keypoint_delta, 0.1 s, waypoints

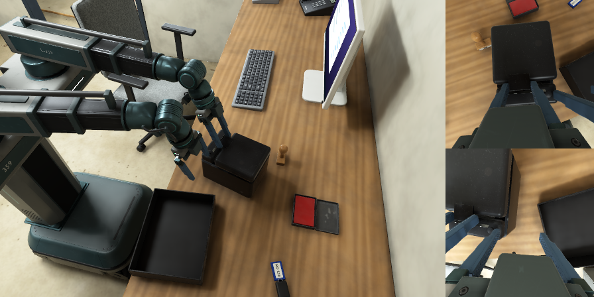R -78 730 528, 23 97 10, -47 20 -86, 80. L -3 716 622, 36 91 -20, -50 0 -87, 44. Camera 864, 0 78 63, 100 1 0

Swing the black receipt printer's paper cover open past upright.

R500501503500502496500499495 L497498502513497508500497484
